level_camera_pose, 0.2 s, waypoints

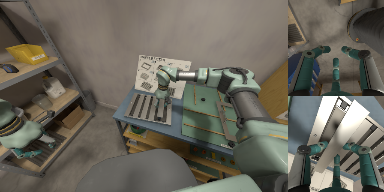R 114 503 449, 1 100 0, -97 1 22, 40, tips 0 -32 147, 21 15 145, -21 15 145. L -410 427 152, 0 100 1, 100 0 1, 34, tips 0 25 147, 22 -12 146, -21 -13 147. Base. Camera 1431, 0 68 73, 100 0 0
R529626362501600500403501522040t500500500i500500500m500500500 L397607288500600501600500501034t500500500i500500500m500500500 B500500500

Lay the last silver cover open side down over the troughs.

R528629362501600500403500522025t500510497i495494498m505494498 Li500500501
